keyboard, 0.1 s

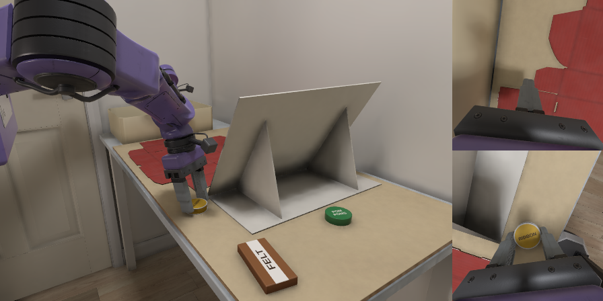R -79 323 610, 18 98 -10, -48 0 -88, 51. L -188 285 1173, 18 97 19, 52 7 -85, 0. Base. Camera 1112, -1 31 95, 100 2 0

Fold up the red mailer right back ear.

R> a2 r8 s7 x2
